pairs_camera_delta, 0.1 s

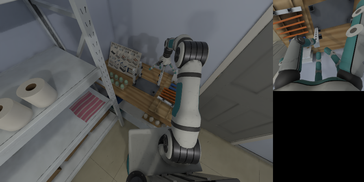R 237 -200 960, -3 55 83, 18 -82 55, 38, tips 0 -27 146, 113 -37 129, 16 22 147, -16 22 147, -113 -37 129. Base. Camera 952, 0 -57 -82

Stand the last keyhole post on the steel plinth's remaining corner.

position x=+3 y=+6 z=-12 rotation rx=-1.1 ry=-3.5 rz=-5.5 grip=-4 thumb thumb_x=+0 thumb_y=+2 thumb_z=+0 index index_x=+0 index_y=+0 index_z=+0 middle middle_x=-2 middle_y=-3 middle_z=+0 ring ring_x=+2 ring_y=-3 ring_z=+0 little little_x=+1 little_y=+0 little_z=+1 | base forward=+0 left=+0 turn_left=+0.0
